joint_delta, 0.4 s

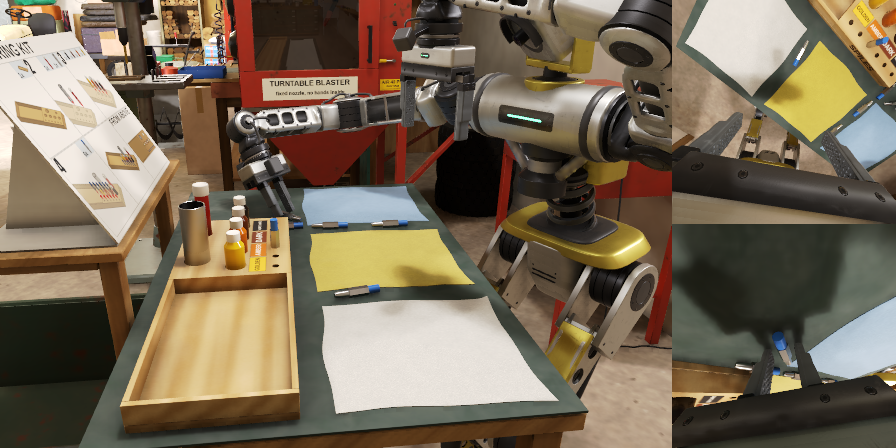R joints 51 69 -48 76 -73 101 -105, 401 -402 21, -19 50 -85, -93 -36 0, 30. L joints 126 16 -88 95 -54 98 -98, 342 7 275, 0 0 -100, 0 -100 0, 110. Torso joints 306. Base. Camera 937 634 453, -51 -78 -37, -83 55 -1

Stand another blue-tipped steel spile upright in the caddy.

R490504499510503487506500 B500500500
